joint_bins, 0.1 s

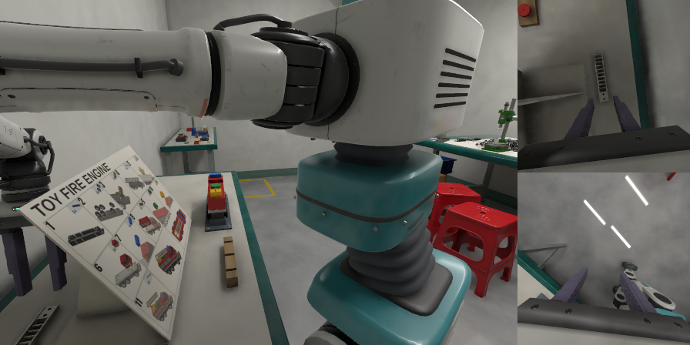R joints 93 72 -77 117 -81 104 128, 379 -330 237, 0 0 -100, -99 -16 0, 77. L joints 100 75 -120 87 -90 81 -17, 381 530 64, -18 9 -98, 47 88 0, 46. Torso joints 387. Base. Camera -163 450 395, 73 -61 -30, -64 -77 -1

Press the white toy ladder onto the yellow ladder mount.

128 128 128 128 128 128 128 153 127 128 128 127 128 127 128 92 128 128 128 128
